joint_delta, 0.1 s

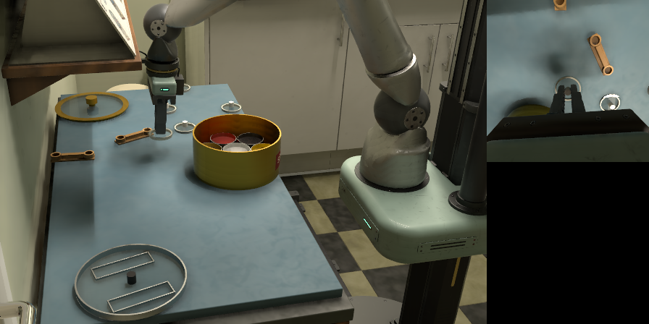R joints -4 23 -20 101 10 54 -20, 546 -100 899, 7 0 -100, 1 -100 0, 11. Torso joints 394. Base. Camera 638 1080 1452, -20 -86 -48, -98 22 2

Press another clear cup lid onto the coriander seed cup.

R470441495514472543539489
